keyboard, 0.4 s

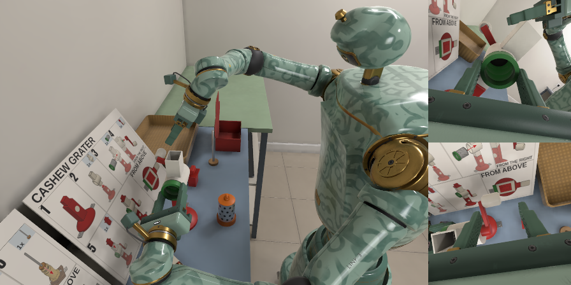R -121 376 646, -54 84 4, 10 1 100, 60. L -111 460 496, 5 -8 100, 87 -48 -8, 56. Base. Camera 1436, -1 53 85, 100 1 0

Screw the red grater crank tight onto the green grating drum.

R> d16 r52 w74 L> d1 f1 k4 l44 x6
